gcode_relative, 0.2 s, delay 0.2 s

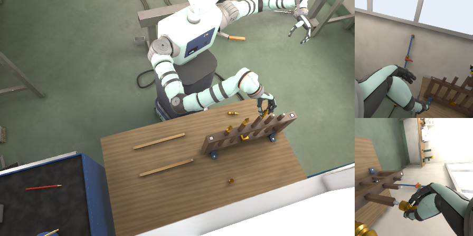R 610 -59 389, 56 -20 -80, 34 94 0, 15, tips 12 24 106, 19 53 104, 3 51 102. L 408 388 384, 22 -84 -50, -97 -26 0, 56, tips 13 -5 104, 18 -74 106, 4 -74 105. Base. Camera 710 -614 1224, -33 26 -91, 60 80 1

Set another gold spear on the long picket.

T1 G91 G1 X0.0 Y0.0 Z0.0 A-0.1 B0.0 C-0.1 S0.3
T2 G91 G1 X0.1 Y-0.3 Z0.1 A0.0 B0.0 C0.0 S56.1
